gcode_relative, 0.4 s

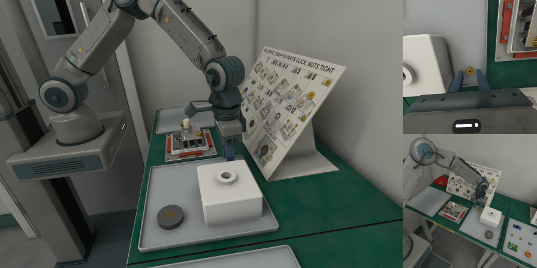R 544 -264 38, 0 -1 -100, -2 100 -1, 30. Base. Camera 447 -750 376, 6 88 -47, 99 -11 -9

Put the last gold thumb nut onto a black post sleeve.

G91 G1 X0.7 Y0.3 Z-11.4 A0.0 B0.0 C0.2 S30.4
